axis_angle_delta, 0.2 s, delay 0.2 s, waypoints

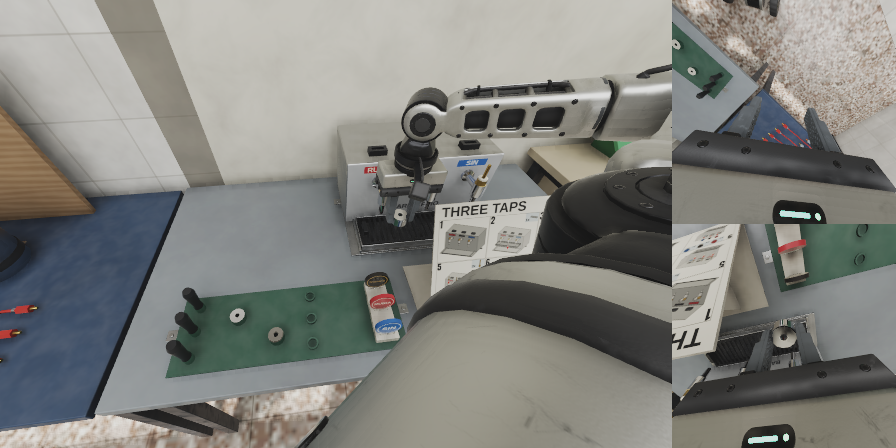R 299 -405 962, 0 0 -100, 57 82 0, 31. L 320 329 1159, 1 0 -100, 0 100 0, 61. Base. Head -42 47. Camera 100 -53 1346, 51 -45 -73, -66 -75 0

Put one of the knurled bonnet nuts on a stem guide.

right position: -1.6 -9.3 2.0; rotation: -0.90 0.09 -0.42 0.4; gripper: 0.0
left position: 0.0 0.0 0.0; rotation: -0.01 -0.92 0.38 0.5
base: 0.0 0.0 0.0
head: 0.2 0.0
